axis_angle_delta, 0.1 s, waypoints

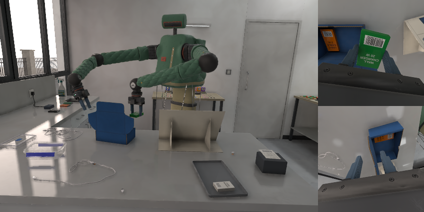R 903 -106 238, -19 36 -91, -91 -42 2, 46. L 664 138 195, -1 1 -100, -21 98 1, 58. Base. Camera 1652 1192 590, -74 -63 -23, -65 76 2

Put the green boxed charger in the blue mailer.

right position: 0.1 -0.1 -0.1; rotation: 0.14 0.24 -0.96 0.7
left position: 3.8 -5.4 -5.1; rotation: -0.14 0.00 0.99 3.6; gripper: 5.5
base: 0.0 0.0 0.0
